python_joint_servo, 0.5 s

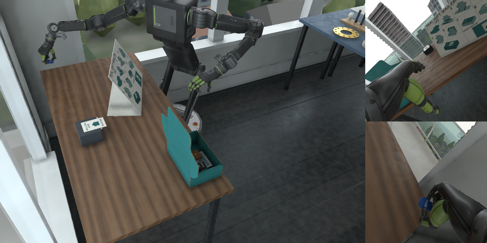R joints 33 53 2 50 63 -64 -37, 508 -624 75, 2 0 -100, 100 1 2, 15, tips 17 26 107, 17 66 108, 6 45 64, -10 42 58, -22 41 52. L joints 95 104 -112 113 -48 32 117, 379 386 158, 26 -21 -94, -73 60 -33, 96, tips 15 17 120, 21 -110 121, 4 -111 123, -12 -111 119, -28 -108 100. Torso joints 442. Base. Camera 1643 924 1134, -67 -33 -66, -47 88 3
right.servo_j([0.573, 0.932, 0.028, 0.870, 1.108, -1.125, -0.642])
right.gripper.move(0.015)
right.move_thumb(0.017, 0.026, 0.107)
right.move_index(0.017, 0.066, 0.108)
right.move_middle(0.006, 0.045, 0.064)
right.move_ring(-0.010, 0.042, 0.058)
right.move_little(-0.022, 0.041, 0.052)
left.servo_j([1.663, 1.822, -1.960, 1.976, -0.843, 0.557, 2.044])
left.gripper.move(0.096)
left.move_thumb(0.015, 0.017, 0.120)
left.move_index(0.021, -0.110, 0.121)
left.move_middle(0.004, -0.111, 0.123)
left.move_ring(-0.012, -0.111, 0.119)
left.move_little(-0.028, -0.108, 0.100)
torso.move(0.442)
base.move(0.000, 0.000, 0.000)

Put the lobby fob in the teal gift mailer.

right.servo_j([0.441, 1.005, 0.145, 1.084, 1.214, -1.211, -0.591])
right.gripper.move(0.000)
right.move_thumb(0.017, 0.028, 0.105)
right.move_index(0.018, 0.061, 0.107)
right.move_ring(-0.010, 0.041, 0.058)
right.move_little(-0.021, 0.040, 0.053)
left.servo_j([1.663, 1.824, -1.960, 1.976, -0.842, 0.558, 2.043])
left.move_thumb(0.015, 0.016, 0.120)
left.move_little(-0.027, -0.109, 0.099)
